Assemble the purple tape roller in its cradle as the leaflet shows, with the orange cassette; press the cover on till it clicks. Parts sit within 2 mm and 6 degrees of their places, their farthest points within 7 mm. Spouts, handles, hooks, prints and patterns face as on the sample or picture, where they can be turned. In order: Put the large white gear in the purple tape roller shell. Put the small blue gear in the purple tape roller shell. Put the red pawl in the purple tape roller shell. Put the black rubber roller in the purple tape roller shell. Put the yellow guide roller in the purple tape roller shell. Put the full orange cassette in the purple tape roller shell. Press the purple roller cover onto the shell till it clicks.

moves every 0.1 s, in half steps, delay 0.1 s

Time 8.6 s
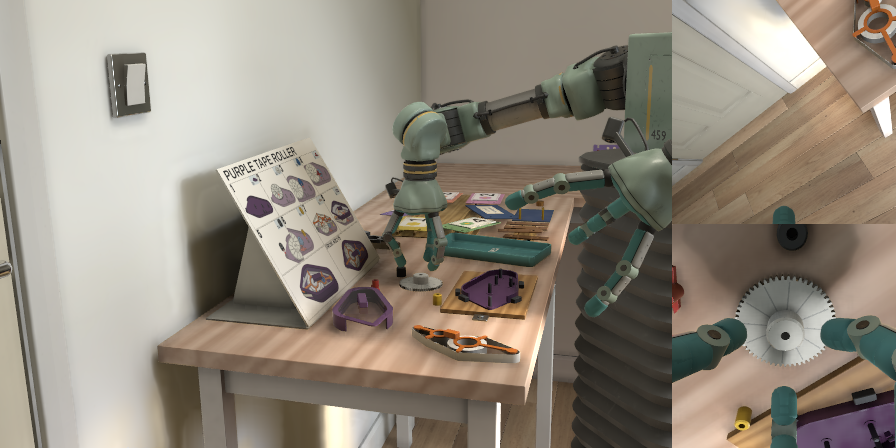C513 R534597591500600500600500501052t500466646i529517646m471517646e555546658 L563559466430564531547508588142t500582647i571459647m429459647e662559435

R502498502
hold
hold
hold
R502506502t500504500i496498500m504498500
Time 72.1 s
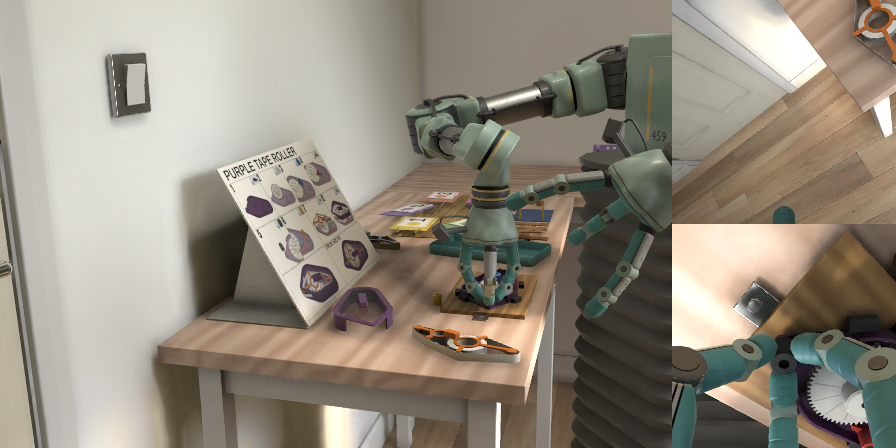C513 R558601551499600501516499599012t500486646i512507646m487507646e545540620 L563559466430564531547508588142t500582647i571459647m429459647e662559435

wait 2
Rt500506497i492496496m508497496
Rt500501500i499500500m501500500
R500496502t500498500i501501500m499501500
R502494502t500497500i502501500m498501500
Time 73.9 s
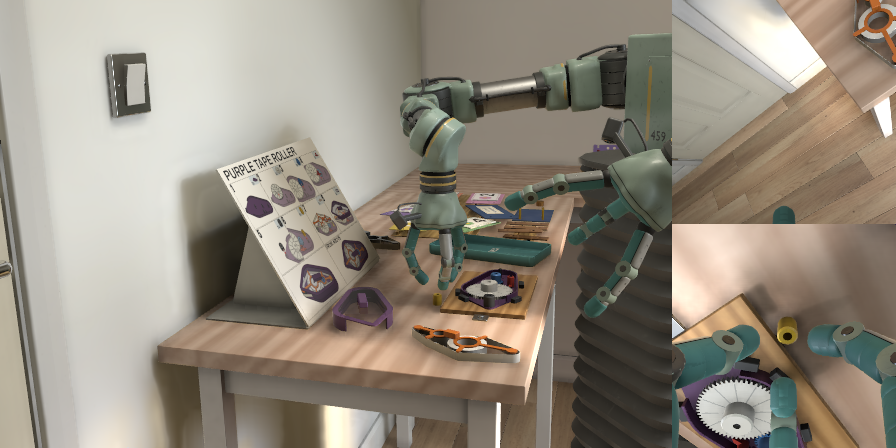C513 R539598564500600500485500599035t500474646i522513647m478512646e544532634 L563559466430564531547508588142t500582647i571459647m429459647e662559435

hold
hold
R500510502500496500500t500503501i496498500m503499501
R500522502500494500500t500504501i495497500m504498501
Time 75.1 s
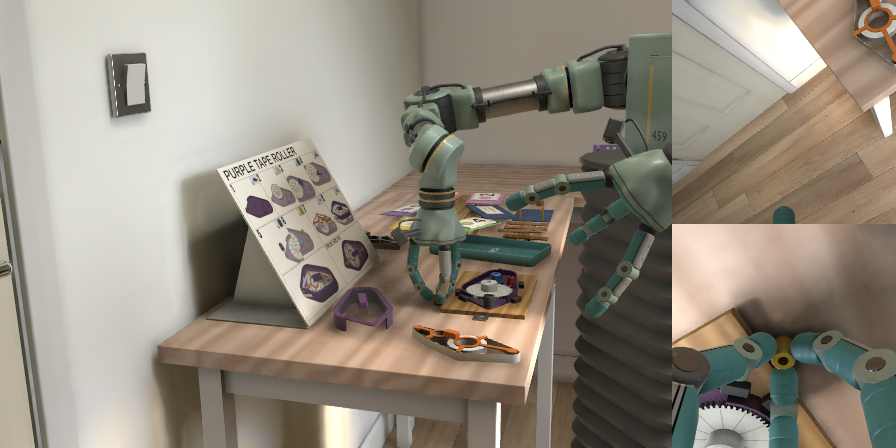C513 R538604564500600500481500598012t500486647i511507647m487507647e544535634 L563559466430564531547508588142t500582647i571459647m429459647e662559435

Rt500506496i491494494m510494494
Rt500511493i485491490m515491490
Rt500513493i483491490m517491490
Ri484491490m516491490
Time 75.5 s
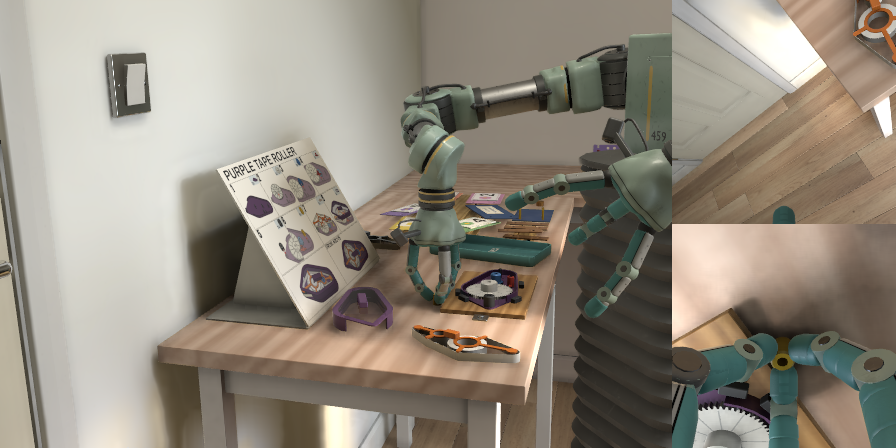C513 R538604564500600500481500598010t500487646i510506646m488507646e544535634 L563559466430564531547508588142t500582647i571459647m429459647e662559435

R502488502
R503474503
R507450506e497478503
R515432514500502500500e497468512
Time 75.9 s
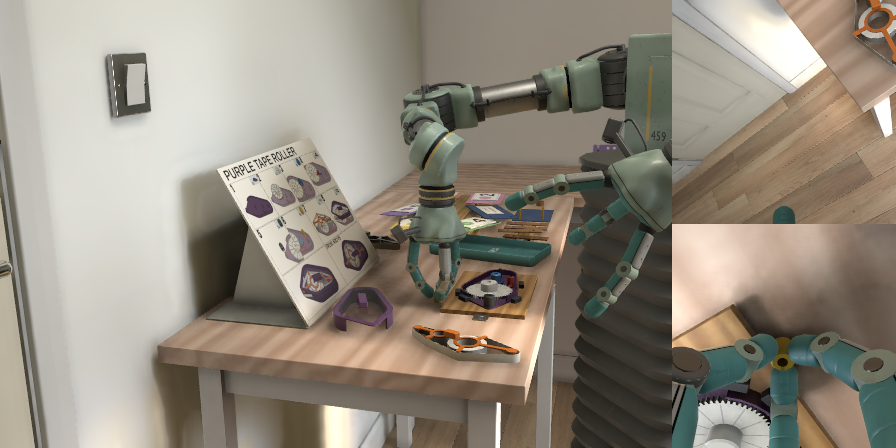C513 R538602564500600500481500598009t500487646i510506646m488507646e544534634 L563559466430564531547508588142t500582647i571459647m429459647e662559435

R542436534
R568452555500504500500
R589474570
R596486578500504500500
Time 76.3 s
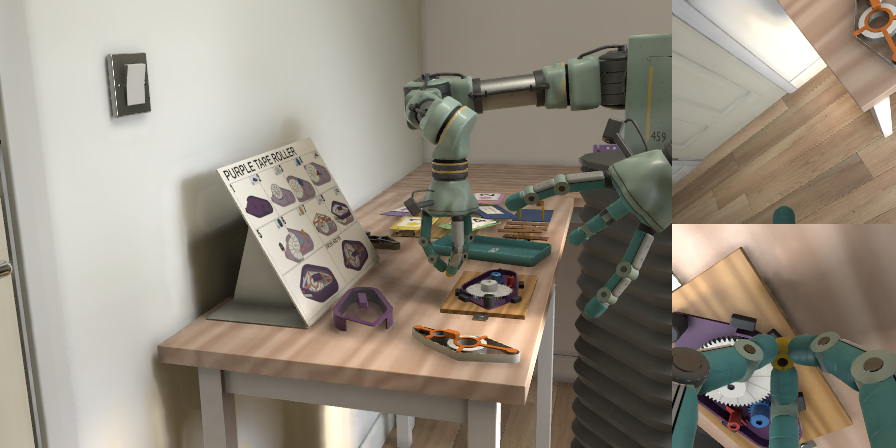C513 R546592570499600500482500598009t500487646i510506646m488507646e545529639 L563559466430564532547508588142t500582647i571459647m429459647e662559435

R600494579
R598500576500504498500
R586508568
R570514554
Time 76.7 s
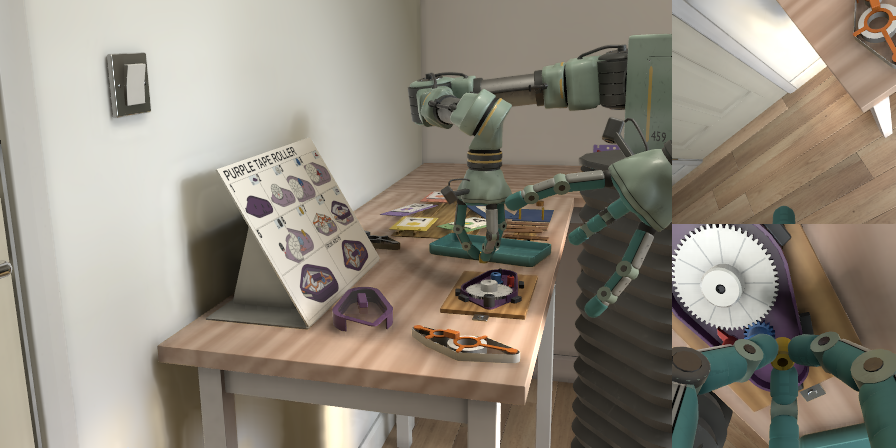C513 R563592583499600500484500599009t500487646i510506646m488507646e548530651 L563559466430564531547508588142t500582647i571459647m429459647e662559435

R543520536
R524522520
hold
R503506503
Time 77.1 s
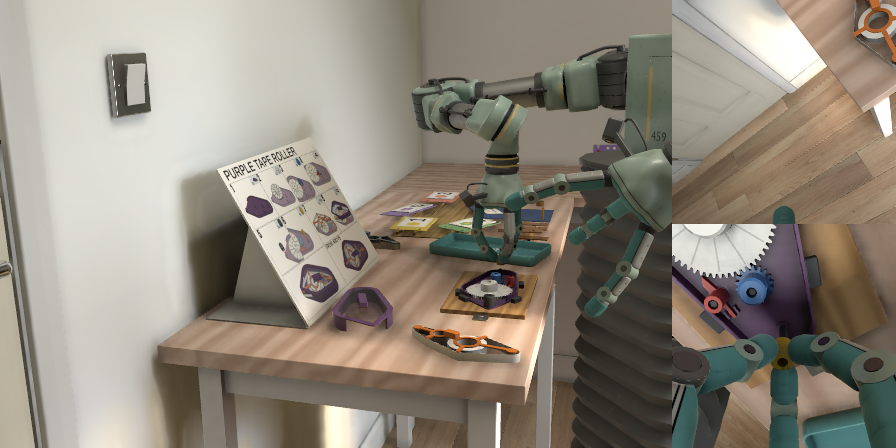C513 R570595589500600500485500599009t500487646i510506646m488507646e550533656 L563559466430564531547508588142t500582647i571459647m429459647e662559435

hold
Rm515490491
hold
hold
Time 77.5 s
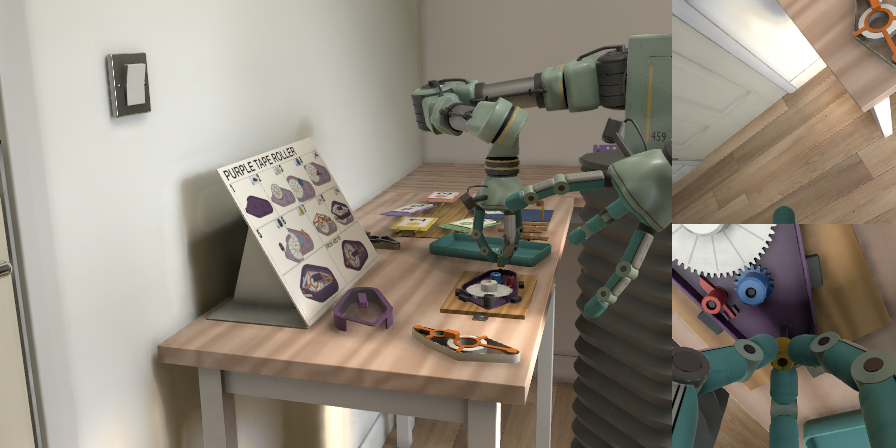C513 R570596589500600500485500599009t500487646i510506646m488507646e551534656 L563559466430564531547508588142t500582647i571459647m429459647e662559435

R500502500
R498504500
R500508500
R500510502
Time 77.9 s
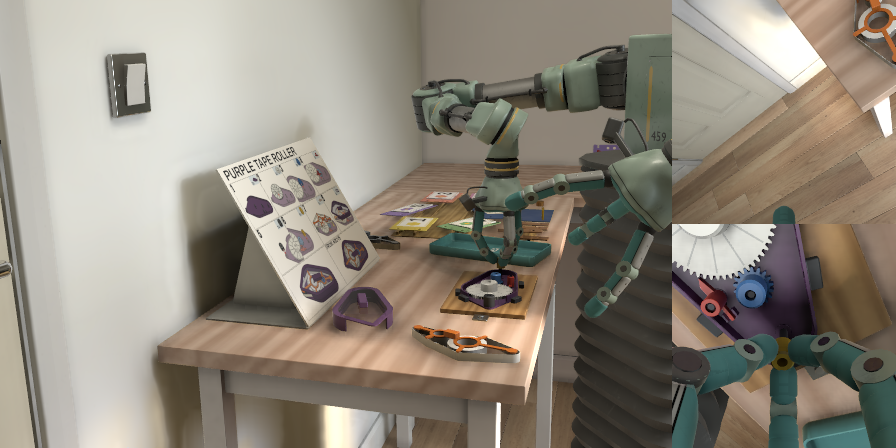C513 R570597589500600500485500599009t500487646i510506646m488507646e551534656 L563559466430564531547508588142t500582647i571459647m429459647e662559435

R502512502
R502512502
R502512502
R502512502
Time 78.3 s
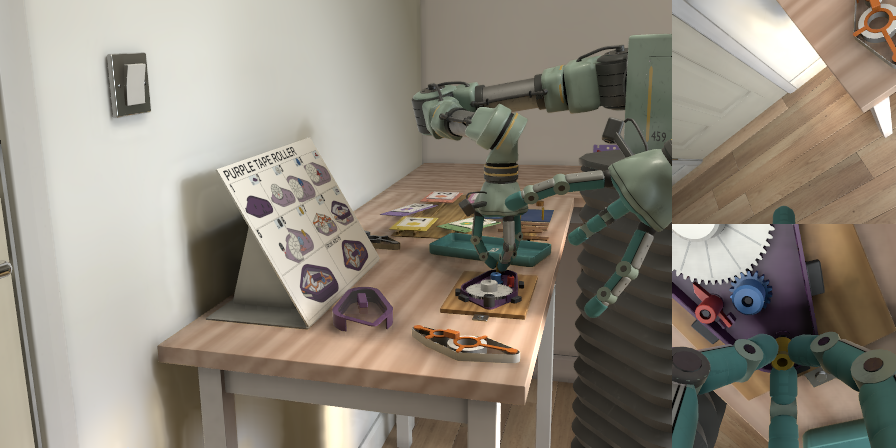C513 R570599589500600500485500599009t500487646i510506646m488506646e551535656 L563559466430564531547508588142t500582647i571459647m429459647e662559435

R502512500
R502512500
hold
hold
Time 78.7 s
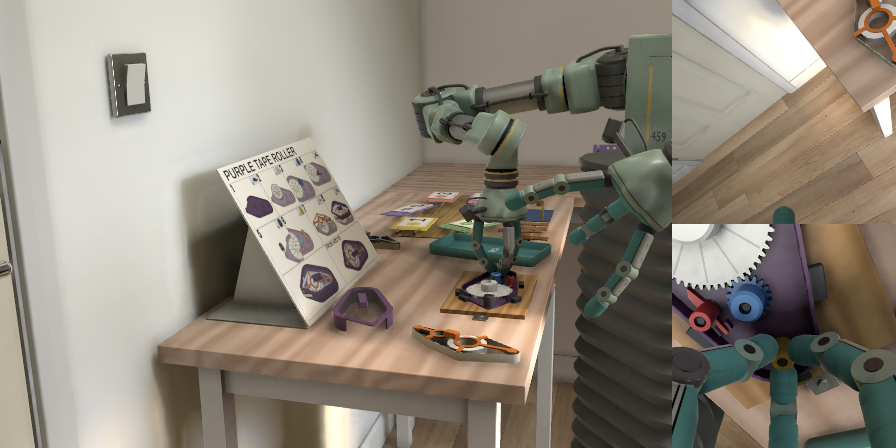C513 R570601589500600500485500599009t500487646i510506646m488506646e551537656 L563559466430564531547508588142t500582647i571459647m429459647e662559435

R502500502
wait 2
Rt500506497i492495496m508495496
R502498502t500501500i499500500m501500500
Rt500498500i501501500m499501500
R502496502t500497500i502501500m498501500
R502488502t500496499i503502499m497502499
R500478500t500492500i508505500m493504500
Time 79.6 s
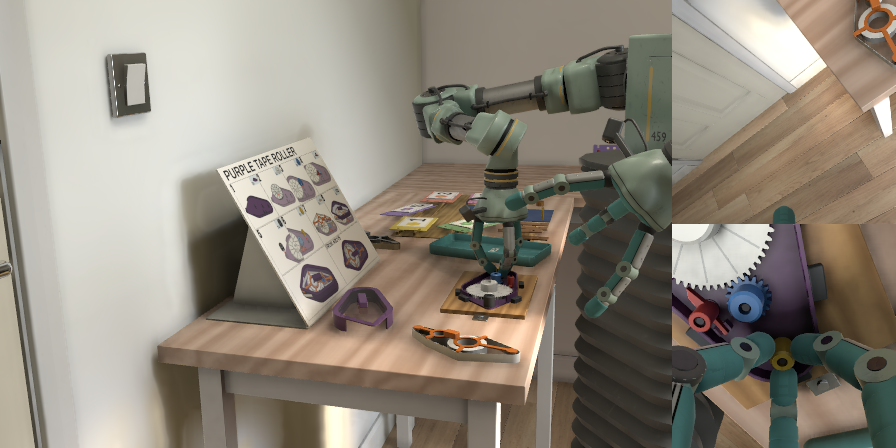C513 R570601589500600500485500599014t500484646i512507647m486508647e551537656 L563559466430564531547508588142t500582647i571459647m429459647e662559435

R498460491500498500500t500492500i510505500m492505500
R491448476500494500500
R479452446500488500500t500497500m497502500
R465466415500480500500
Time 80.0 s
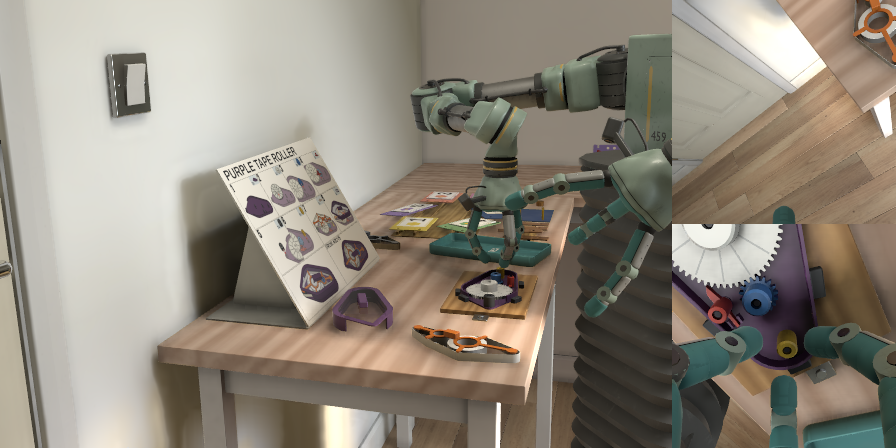C513 R569595587500600500483500599032t500476646i521512646m479512646e550533655 L563559466430564531547508588142t500582647i571459647m429459647e662559435

R456482392500474500500
R451490383500468500500
R450496381498466500500
R449496383498464502500
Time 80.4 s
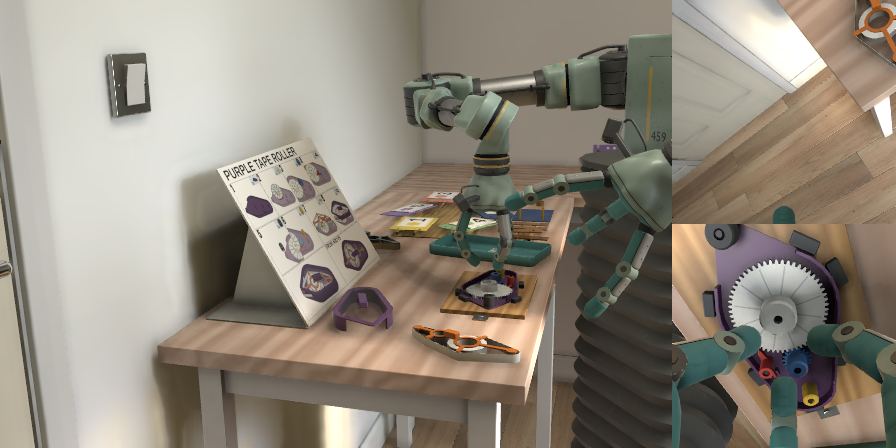C513 R561592568500600501467499594034t500475646i522512646m479512646e544529638 L563559466430564531547508588142t500582647i571459647m429459647e662559435

R449498383498464502500e493492392
R451498383500462502500e498492385
R450498381500462502500
R450498381498464502500
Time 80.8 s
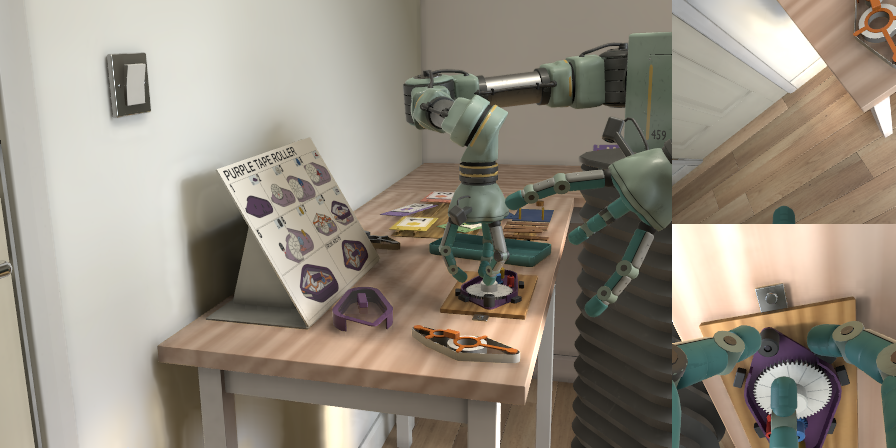C513 R552592547500600501447499585034t500475646i522512646m479512646e543527619 L563559466430564531547508588142t500582647i571459647m429459647e662559435

R450496381498466500500
R451498385498468500500
R457510397498474502500
R463524416498478502500
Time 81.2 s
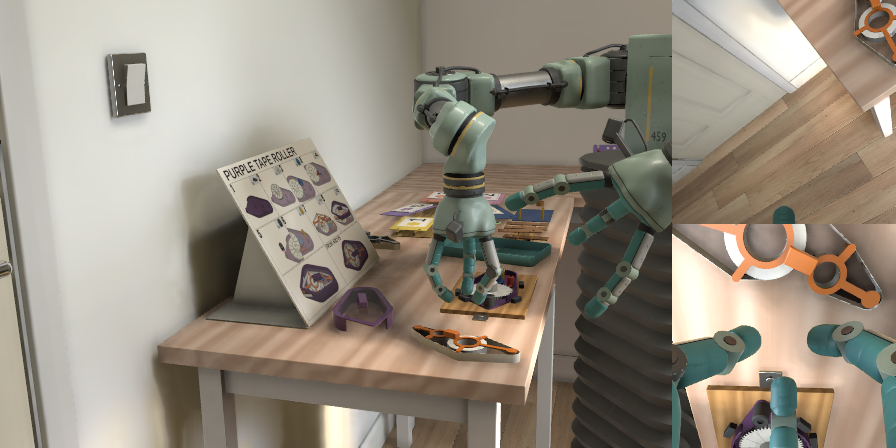C513 R543592526501600501431500572034t500475646i522512646m479512646e545525598 L563559466430564531547508588142t500582647i571459647m429459647e662559435

R477532446
R487532475
R497522493500498502500
hold
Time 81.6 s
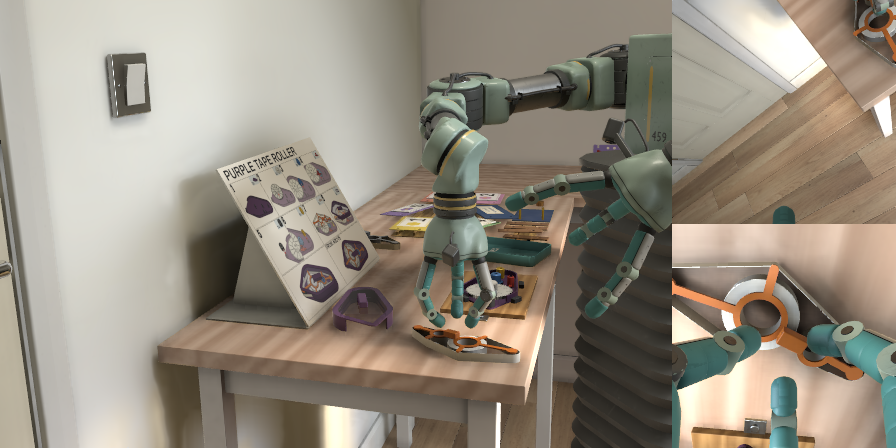C513 R539597516501600500426500567034t500475646i522512646m479512646e550527586 L563559466430564531547508588142t500582647i571459647m429459647e662559435

hold
hold
R502508502t500503500i497498500m503498500
R499518504498500502500t500504500i496498500m504498500
R499522504t500504500m504498500
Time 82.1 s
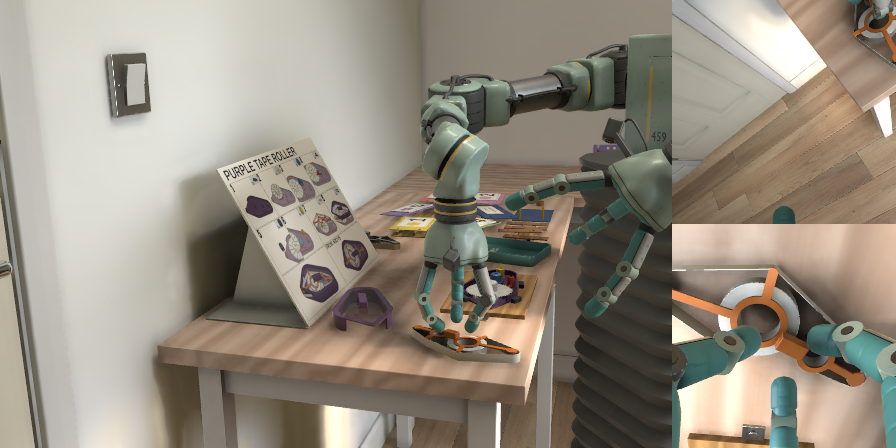C513 R539599516500600500425500567033t500476646i522512646m479512646e550528585 L563559466430564531547508588142t500582647i571459647m429459647e662559435

R499518506t500504500i496498500m504498500
R501510504t500504500i496498500m504498500
Rt500504500i496498500m504498500
Rt500504500i496498500m504498500
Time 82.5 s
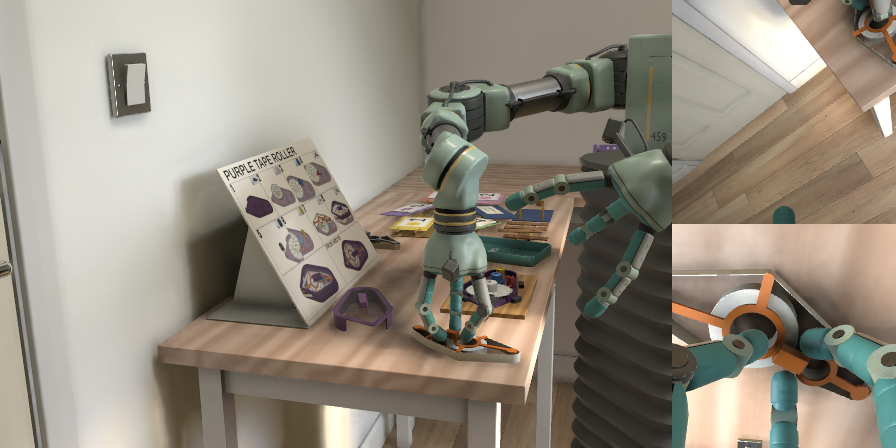C513 R539602517499600500425500567022t500481646i517510647m484510647e550531586 L563559466430564531547508588142t500582647i571459647m429459647e662559435

Rt500504500i496498500m504497500
Rt500504500i496498500m504497500
Rt500504500i496497500m504497500
Rt500504501i500500499m500500499
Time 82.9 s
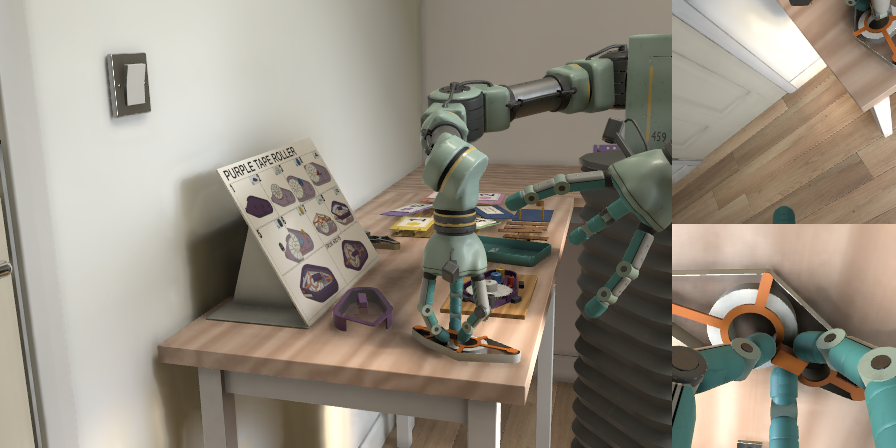C513 R539603516499600500425500567013t500486646i513507647m487507647e550531586 L563559466430564531547508588142t500582647i571459647m429459647e662559435

Rt500504498i494497496m507497496
Rt500508495i487493492m513493492
Rt500511492i482490489m518490489
Rt500511494i483491490m516490490
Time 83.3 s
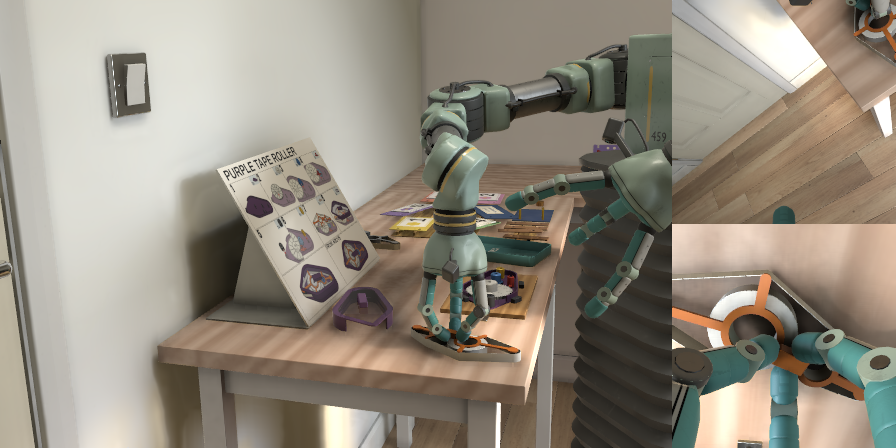C513 R539603516499600500425500567010t500488646i513507646m489507646e550531586 L563559466430564531547508588142t500582647i571459647m429459647e662559435

hold
Rt500510495m516491491
hold
hold
R502484502
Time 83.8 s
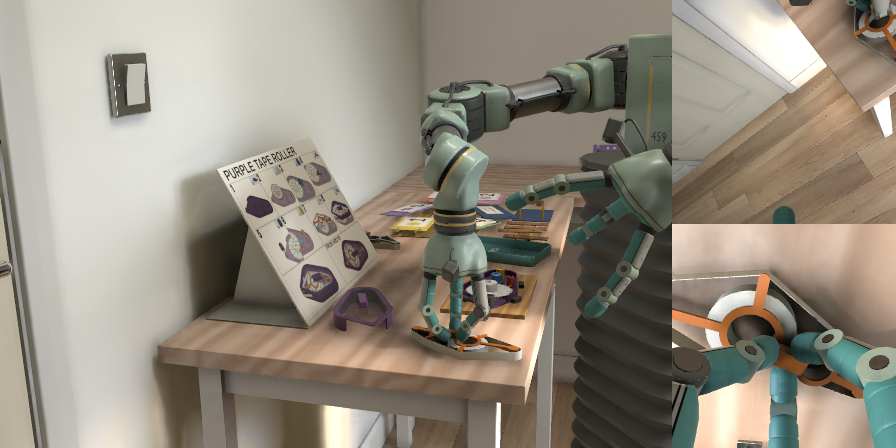C513 R539603516499600500425500567010t500488646i512507646m489506646e550531586 L563559466430564531547508588142t500582647i571459647m429459647e662559435

R502470502
R505444507500508500500
R508428518500518500500
R521430545500534500500e482472547
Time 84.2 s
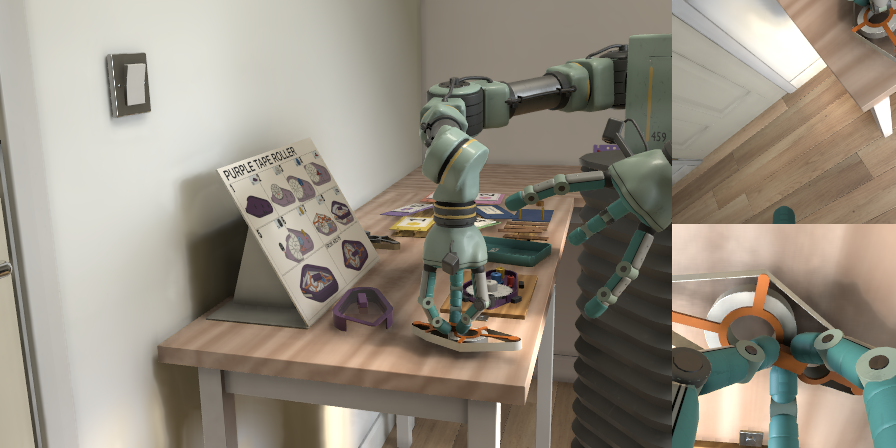C513 R539599517499600500426500567009t500488645i512506646m489506646e550528586 L563559466430564531547508588142t500582647i571459647m429459647e662559435

R533448573500546498500e476488573
R540470590500556500500
R541486595502560500500
R540494590502560500500
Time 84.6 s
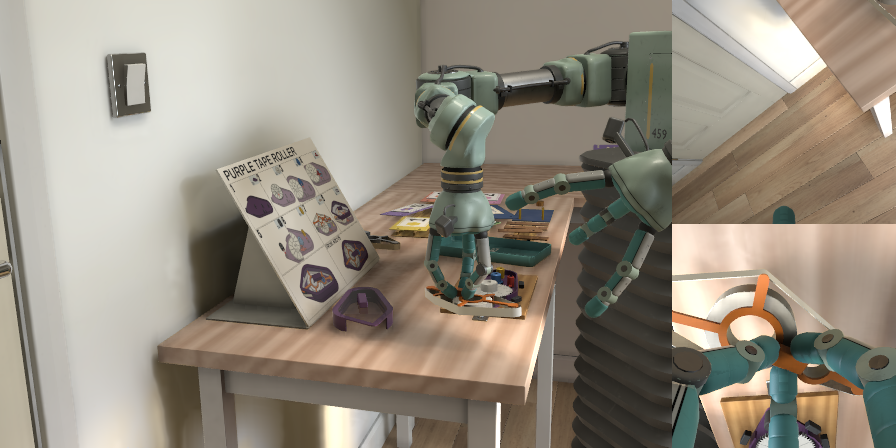C513 R543589526499600500445500583009t500488645i512506646m489506646e546524597 L563559466430564532547508588142t500582647i571459647m429459647e662558435

R541496586502560498500
R541498586502562498500
R539498586502562500500
R540498588502562500500
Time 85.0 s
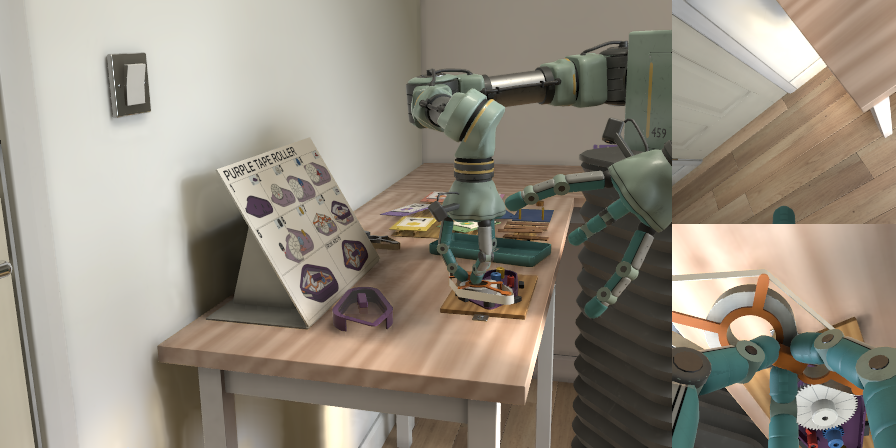C513 R550588542499600501478499598009t500488645i512506646m489506646e543527611 L563559466430564532547508588142t500582647i571459647m429459647e662559435

R541498593502560500500i483492490m516492490
R545498598502560500500
R546500602502558500500
R545506598502546500500
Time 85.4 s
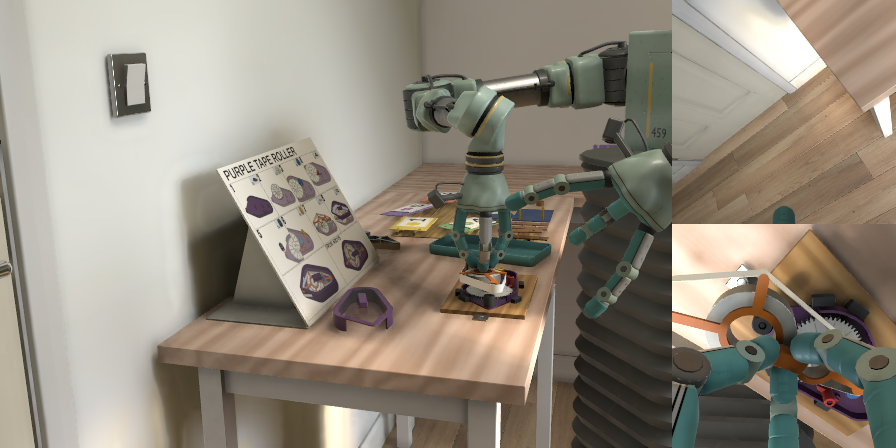C513 R557588558499600502515498599009t500488645i512507646m489506646e543530625 L563559466430564532547508588142t500582647i571459647m429459647e662559435

R537514584502530500500
R525520556502516500500
R514522530
R506516511
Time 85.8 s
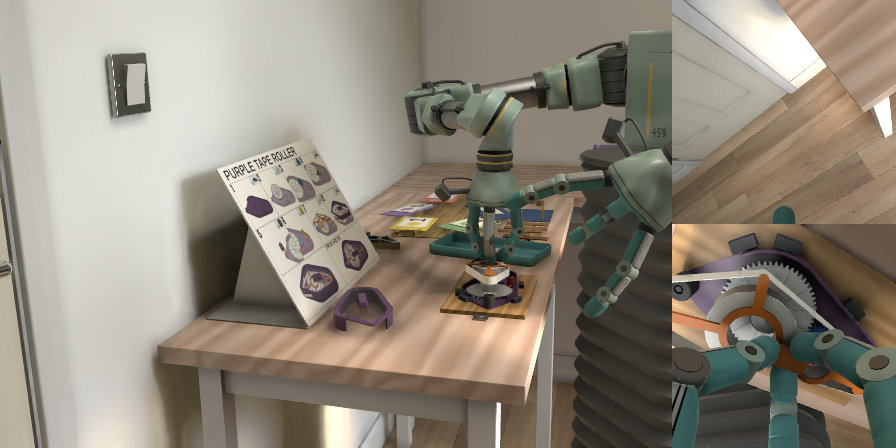C513 R563591572499600503536498593009t500488645i512507646m489506646e545534638 L563559466430564531547508588142t500582647i571459647m429459647e662559435

R503508503
hold
Ri482493490m516493490
hold
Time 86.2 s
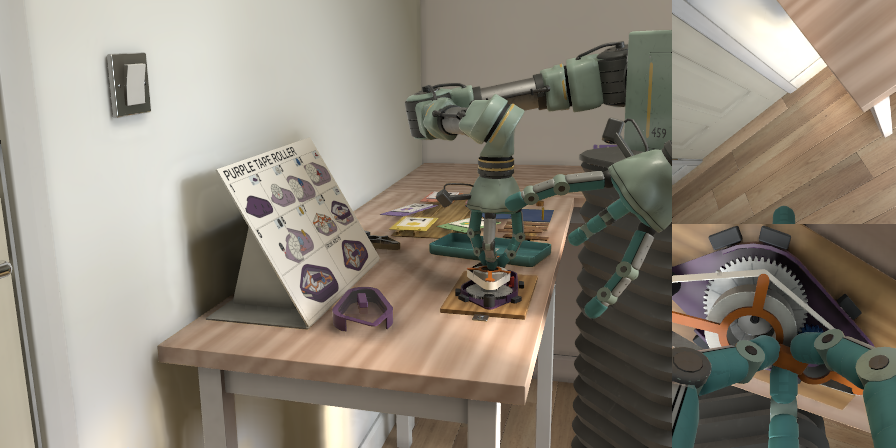C513 R564593573499600503537497593009t500488645i512507646m489506646e546535639 L563559466430564531547508588142t500582647i571459647m429459647e662559435

hold
R500500502503500497500
R498504502505500495500
R498506502505500495500
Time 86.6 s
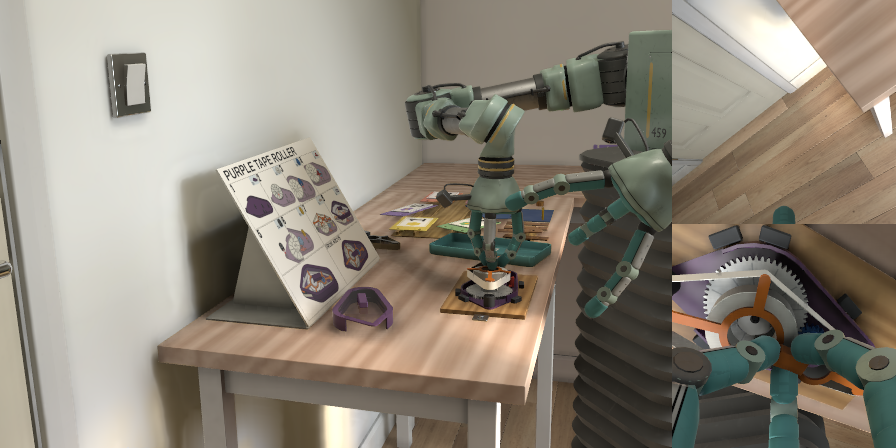C513 R564593573500600504537497593009t500489645i512507646m489506646e546535639 L563559466430564531547508588142t500582647i571459647m429459647e662559435

R500508502
R502510502
R502510502
R502510502
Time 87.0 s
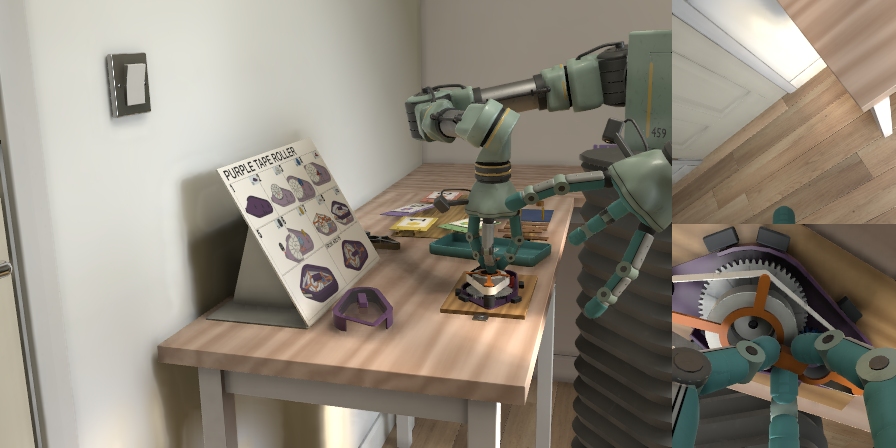C513 R563595573502600506537494593009t500489645i512507646m489506646e546536638 L563559466430564531547508588142t500582647i571459647m429459647e662559435

R502508502
R502508502
R502508502
hold
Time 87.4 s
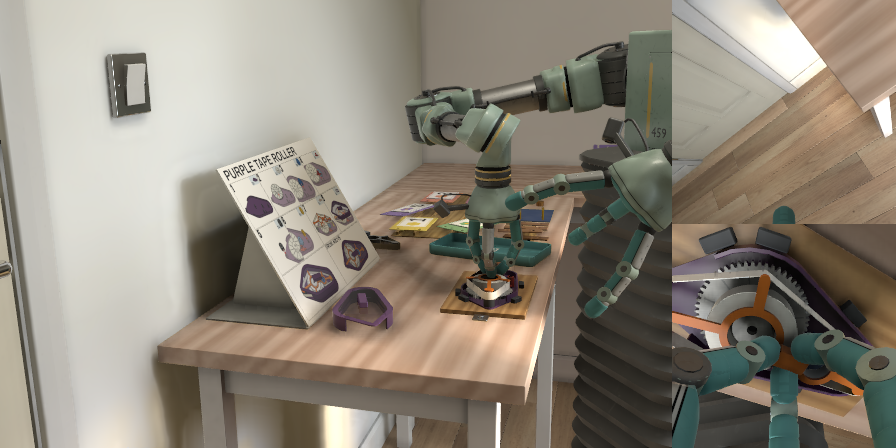C513 R563597573502600506537494593009t500489645i512507646m489506646e546537638 L563559466430564531547508588142t500582647i571459647m429459647e662559435

R502502502
hold
hold
hold
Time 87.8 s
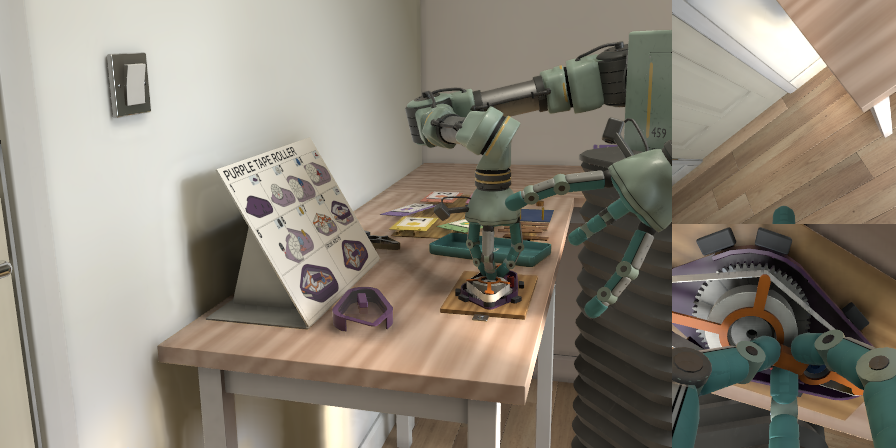C513 R563598573502600506537494593009t500489645i512507646m489507646e546538638 L563559466430564531547508588142t500582647i571459647m429459647e662559435

Rt500505498i491496496m509496496
R502496502t500499500i499500500m501500500
Rt500498500i501501500m499501500
R502494502t500497500i502501500m498501500
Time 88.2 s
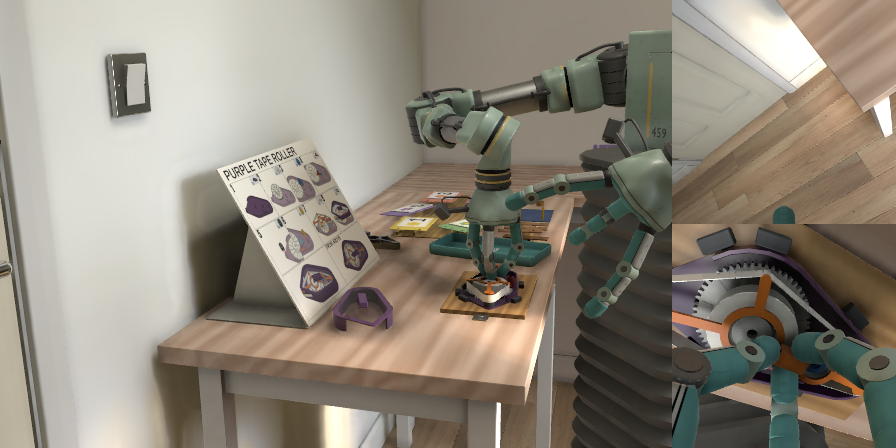C513 R563598573502600506537494593011t500488646i513507647m488507647e546538638 L563559466430564531547508588142t500582647i571459647m429459647e662559435

R502488502t500496499i503502499m497502499
R500478502t500492500i507504499m492504499
R494462499500498500500t500490501i508505500m491505500
R481452492500496500500i506504501
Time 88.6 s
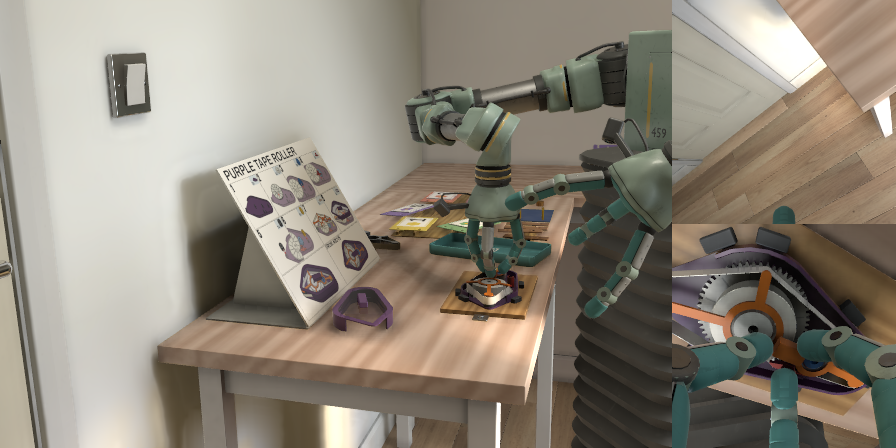C513 R563596573502600506537494593022t500482645i517510646m484510646e546537638 L563559466430564531547508588142t500582647i571459647m429459647e662559435

R454454478498490500500t500495501
R426466466498486500500
R403482457496480501500
R394494453496476501500
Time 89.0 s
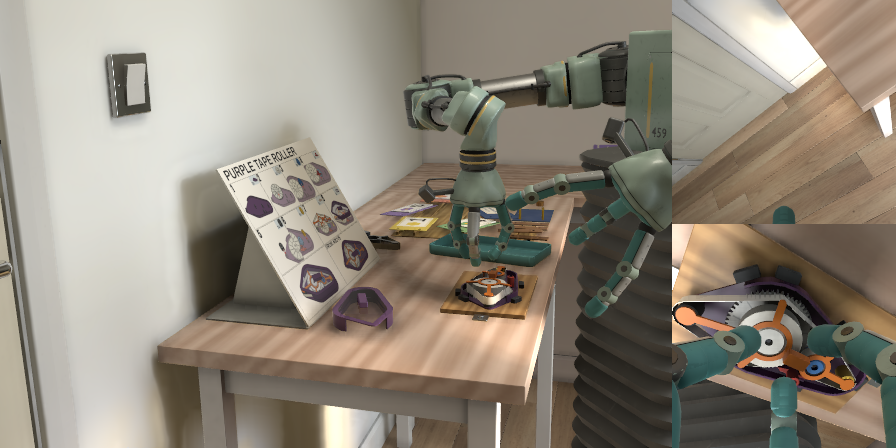C513 R554589569502600505531494595034t500475646i522513647m478513647e544531636 L563559466430564531547508588142t500582647i571459647m429459647e662559435

R390498450496474501500
R390500450496472501500
R388500449496472501500
R390502450496472501500
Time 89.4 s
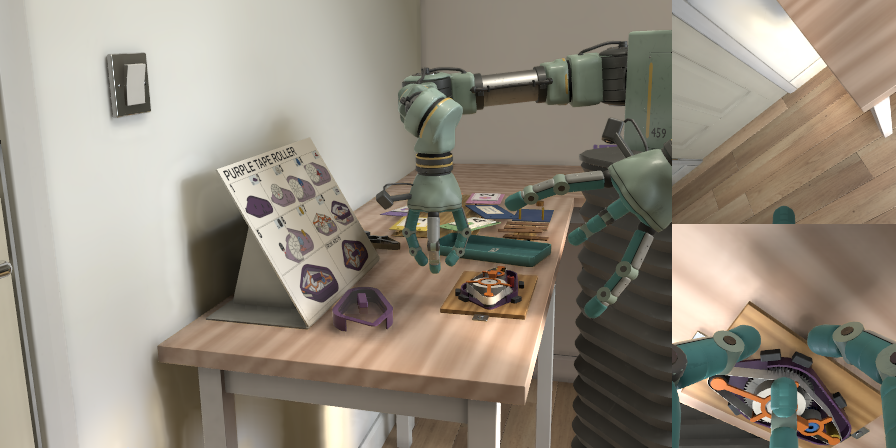C513 R535589560502600503516496599034t500475646i522513647m478513647e543526629 L563559466430564531547508588142t500582647i571459647m429459647e662559435

R388500449495474503500
R392502452495476503500e503502419
R403512457495480503500
R420522464495484503500
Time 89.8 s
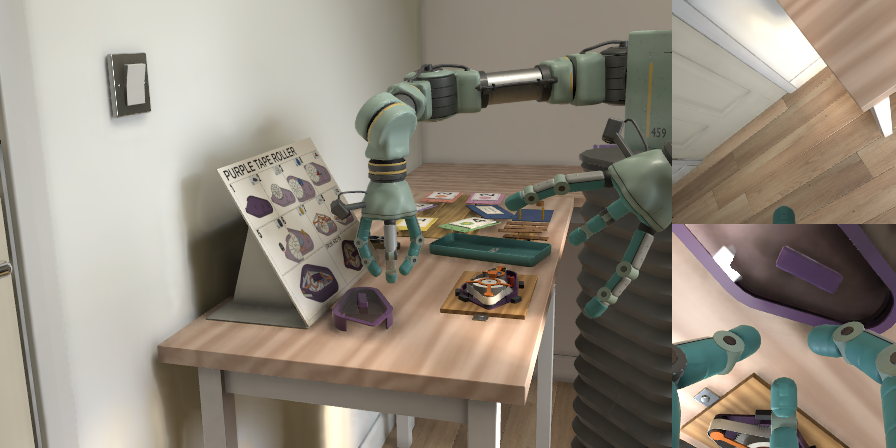C513 R515589550501600501500499600034t500475646i522513647m478513647e543524616 L563559466430564531547508588142t500582647i571459647m429459647e662558435

R449530479498490502500
R475528493
R492518500
R500508502
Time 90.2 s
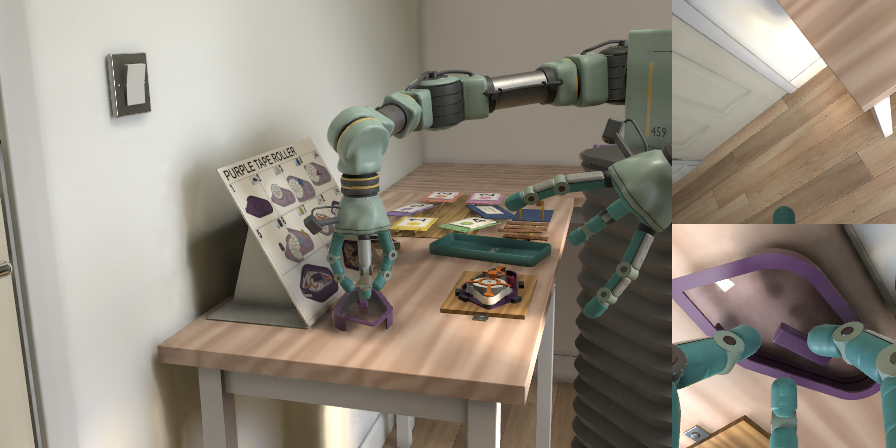C513 R507594546501600500495500600034t500475646i522513647m478513647e544527606 L563559466430564531547508588142t500582647i571459647m429459647e663558436

R502502502500500502500
hold
hold
R502508502t500504500i496497500m504498500 Le490508498
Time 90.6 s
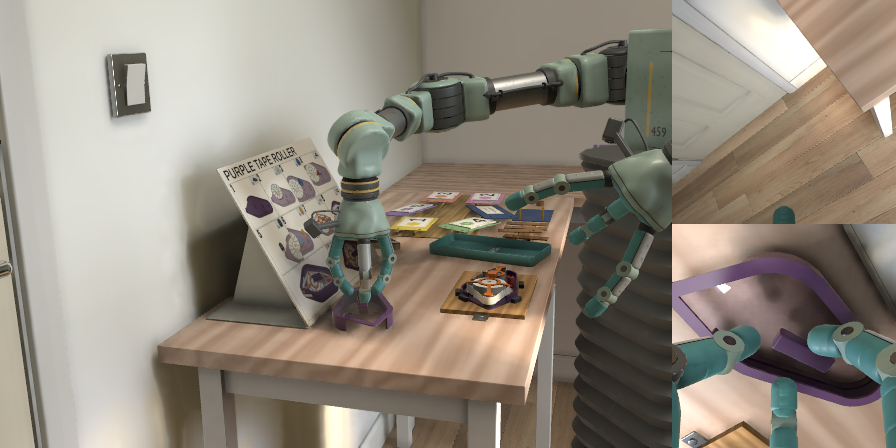C513 R506595546500600500494500600034t500475646i522513647m478513647e544528605 L563559466430564531547508588142t500582647i571459647m429459647e663558436

R501518504t500505500
R501522504i495497500m504497500
R501516504t500505500i495497500m504497500
R502508502t500505500i495497500m504497500
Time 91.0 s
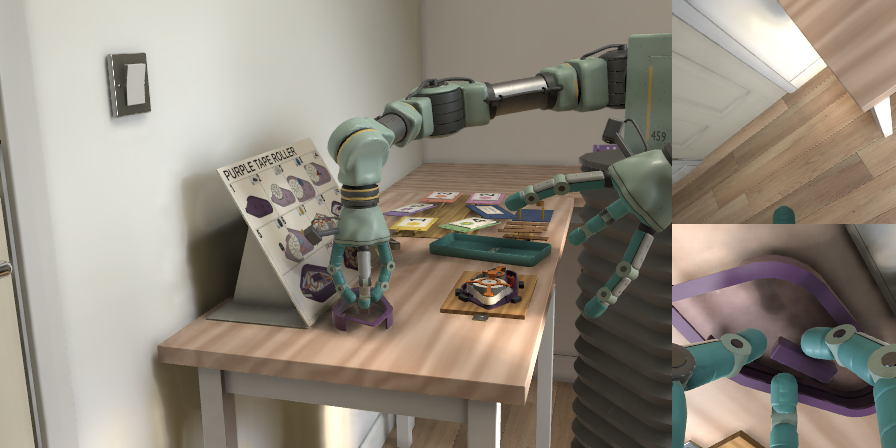C513 R506598546500600500494500600025t500480646i518510647m481511647e544530606 L563559466430564531547508588142t500582647i571459647m429459647e662559435

Ri495497500m505498500
Rt500505500i495497500m505498500
Rt500505500i495497500m501500500
Ri495497499
